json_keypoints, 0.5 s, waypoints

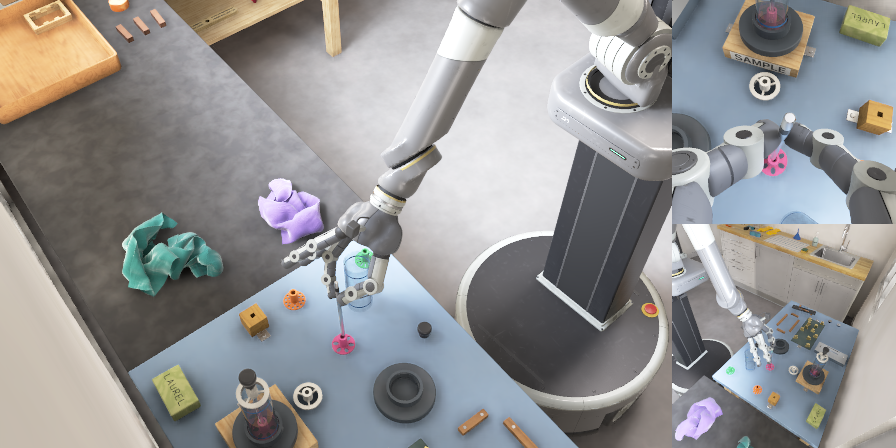R 719 -66 1027, 70 8 -71, 17 -98 5, 0, tips 0 -14 175, 30 105 172, 0 9 177, -30 105 172. Base. Camera 1152 559 2192, -35 -51 -79, -77 63 -6
{"arm": {"points": [635.3, -76.0, 1112.7, 717.1, -55.8, 1026.6, 720.6, -75.8, 1027.7], "thumb": [0.0, -14.2, 174.7], "index": [30.3, 104.7, 172.2], "middle": [0.0, 9.5, 177.4], "ring": [-30.3, 104.7, 172.2]}, "base": [0.0, 0.0, 0.000]}

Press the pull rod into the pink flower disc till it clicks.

{"arm": {"points": [634.5, -74.5, 1108.0, 716.6, -55.8, 1021.9, 720.0, -75.4, 1023.2], "thumb": [0.0, 9.3, 161.7], "index": [30.3, 104.4, 172.4], "middle": [0.0, -28.1, 153.0], "ring": [-30.3, 104.4, 172.4]}}
